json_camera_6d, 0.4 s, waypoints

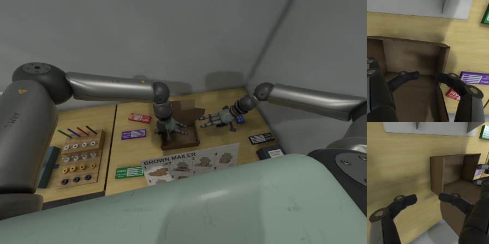R 177 23 725, -51 48 71, -85 -14 -51, 40, tips 0 -30 129, 23 102 129, 0 28 131, -23 103 129. L -86 66 693, 0 53 85, -99 14 -9, 30, tips 0 25 129, 23 -100 131, 0 -23 130, -23 -103 129. Base. Head -12 58. Camera 1537, 0 -53 -85
{"right": {"position": [0.177, 0.023, 0.725], "rotation": [0.146, 0.864, -0.481, -0.846, -0.143, -0.514], "gripper": 0.040, "thumb": [0.000, -0.030, 0.129], "index": [0.023, 0.102, 0.129], "middle": [0.000, 0.028, 0.131], "ring": [-0.023, 0.103, 0.129]}, "left": {"position": [-0.086, 0.066, 0.693], "rotation": [0.172, 0.834, -0.524, -0.985, 0.143, -0.094], "gripper": 0.030, "thumb": [0.000, 0.025, 0.129], "index": [0.023, -0.100, 0.131], "middle": [0.000, -0.023, 0.130], "ring": [-0.023, -0.103, 0.129]}, "base": [0.000, 0.000, 0.000], "head": [-0.207, 1.011]}

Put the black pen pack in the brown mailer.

{"right": {"position": [0.177, 0.023, 0.725], "rotation": [0.146, 0.864, -0.481, -0.846, -0.144, -0.514], "gripper": 0.079, "thumb": [0.000, -0.053, 0.145], "index": [0.023, 0.085, 0.141], "middle": [0.000, 0.054, 0.147], "ring": [-0.023, 0.085, 0.141]}, "left": {"position": [-0.085, 0.066, 0.693], "rotation": [0.171, 0.834, -0.524, -0.985, 0.143, -0.094], "gripper": 0.029, "thumb": [0.000, 0.024, 0.129], "index": [0.023, -0.103, 0.128], "middle": [0.000, -0.023, 0.130], "ring": [-0.023, -0.103, 0.128]}, "base": [0.000, 0.000, 0.000], "head": [-0.207, 1.011]}
